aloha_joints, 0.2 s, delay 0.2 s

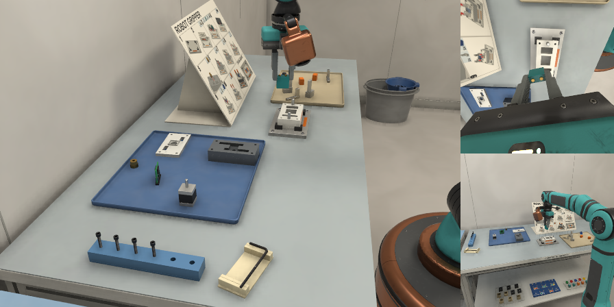R joints -19 -2 96 0 86 -100, 604 185 140, 0 1 -100, -88 -48 0, 31. Camera 254 1189 495, 39 -78 -48, -90 -44 -2
[-0.325, -0.039, 1.674, 0.007, 1.506, -1.742, 0.28]

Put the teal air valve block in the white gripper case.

[-0.272, -0.086, 1.800, 0.000, 1.426, -1.535, 0.19]
